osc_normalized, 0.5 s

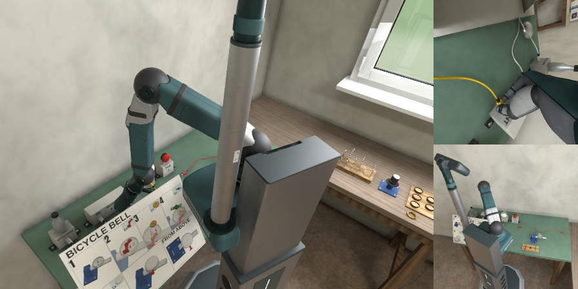R 364 342 39, 61 -15 -78, -27 89 -38, 1, tips 15 35 124, 16 57 126, 7 45 62. Camera -432 452 953, 66 -43 -61, -49 -87 9

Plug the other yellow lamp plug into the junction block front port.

[0.041, 0.021, -0.002, -0.119, 0.007, 0.111, 1.00, 0.004, 0.053, -0.031, 0.014, -0.057, -0.032, 0.000, 0.000, 0.000]
